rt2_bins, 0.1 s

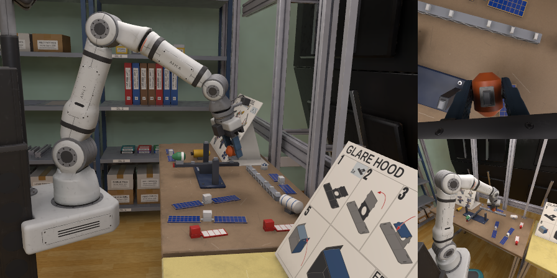R 471 -317 140, 34 -6 -94, -13 -99 2, 38. Base. Camera -297 -1170 429, 60 77 -21, 79 -61 2

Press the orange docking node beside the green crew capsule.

0 130 150 130 128 128 119 190 128 128 128
